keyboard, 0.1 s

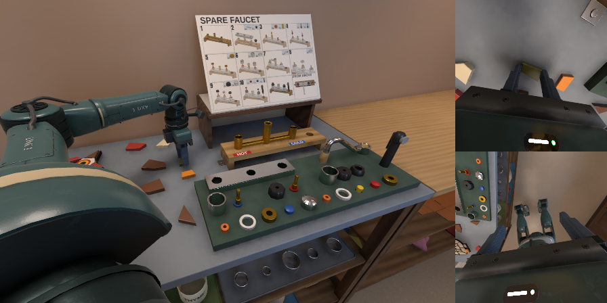R 259 83 105, 0 100 0, 71 0 -71, 110. L -150 416 569, 1 100 0, 48 0 -88, 39. Base. Head 45 34. Camera 435, 0 57 82, 100 0 0

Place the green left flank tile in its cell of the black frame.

L> r4 x5
